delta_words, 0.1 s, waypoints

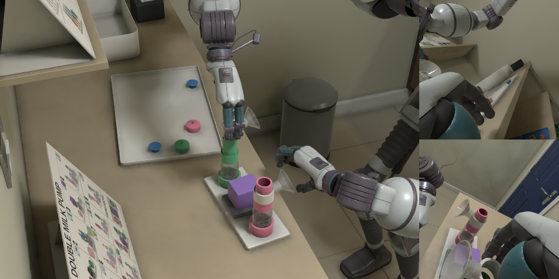R 41 1007 1277, 0 100 -3, 9 -3 -100, 39, tips 21 29 153, 34 89 155, 9 88 154. L 209 1172 1273, -37 81 45, 52 58 -63, 62, tips 22 -16 153, 34 -99 155, 9 -100 155. Base. Camera 1213, -1 64 77, 100 1 0

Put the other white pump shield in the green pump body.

R left 1 down 2 cw 1 close 14t501521495i498490498m500489497 L right 0 open 1t500501500i500500500m500500500 B500500500
